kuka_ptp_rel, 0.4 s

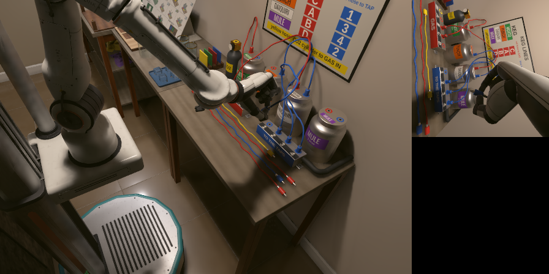R joints 34 4 131 -59 -43 11, 614 -210 278, 58 -39 -72, 73 65 24, 2, tips 24 49 154, 26 80 156, 9 64 89, -14 61 79, -31 60 72. Torso joints 595. Base. Camera 69 -696 866, 36 59 -72, 87 -50 2

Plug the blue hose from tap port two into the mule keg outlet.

PTP_REL {A1 4.58, A2 8.79, A3 -12.78, A4 -1.83, A5 -3.17, A6 -9.73}
GRIP(0.0)
